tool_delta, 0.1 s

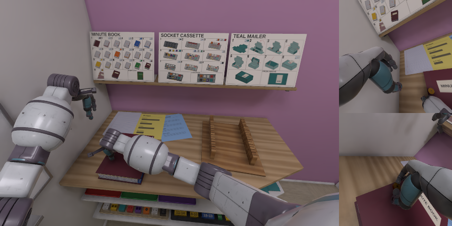R -340 684 585, -4 100 6, -53 -7 84, 8, tips 23 38 132, 26 78 135, 9 56 79. L -422 456 684, -1 100 6, 25 6 -97, 52, tips 21 -22 153, 30 -94 154, 6 -94 154. Base. Head -26 34. Camera 737, 0 56 83, 100 0 0

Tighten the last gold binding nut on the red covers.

R499499499500498517492t503517492i503484492m500499501 L500500500500500500501t500500500m500500500 B500500500
